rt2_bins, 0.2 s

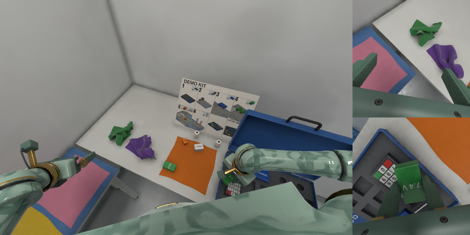R 220 -284 111, 1 -1 -100, 93 37 0, 36. L 353 298 278, 67 0 -74, -1 -100 -1, 110. Base. Head -12 52. Camera 95 -15 749, 61 -12 -78, -20 -98 0

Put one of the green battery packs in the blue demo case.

0 120 111 127 128 128 153 182 128 128 128 128 128 128 0 128 128 128 128 128
